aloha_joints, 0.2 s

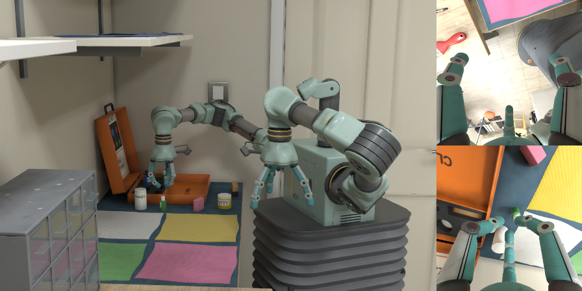R joints -46 115 52 102 -108 110 120, 436 -420 95, 0 0 -100, 57 82 -1, 22, tips 0 -19 147, 16 10 147, -17 10 147. L joints 139 52 -96 125 -90 124 -68, 301 232 224, 0 0 -100, -17 -99 0, 142, tips 0 82 147, 71 -41 147, -71 -41 147. Torso joints 247. Base. Camera 888 1431 643, -33 -92 -21, -94 33 0
[2.422, 0.914, -1.674, 2.186, -1.572, 2.157, -1.183, 1.00, 0.000, 0.082, 0.147, 0.071, -0.041, 0.147, -0.071, -0.041, 0.147, -0.796, 2.014, 0.915, 1.772, -1.884, 1.919, 2.098, 0.16, 0.000, -0.019, 0.147, 0.016, 0.010, 0.147, -0.017, 0.010, 0.147, 0.247, 0.000, 0.000, 0.000]

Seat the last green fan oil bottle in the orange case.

[2.423, 0.914, -1.673, 2.186, -1.571, 2.158, -1.183, 1.00, 0.000, 0.082, 0.147, 0.071, -0.041, 0.147, -0.071, -0.041, 0.147, -0.853, 2.039, 0.960, 1.777, -1.869, 1.888, 2.153, 0.16, 0.000, -0.019, 0.147, 0.017, 0.010, 0.147, -0.017, 0.010, 0.147, 0.247, 0.000, 0.000, 0.000]
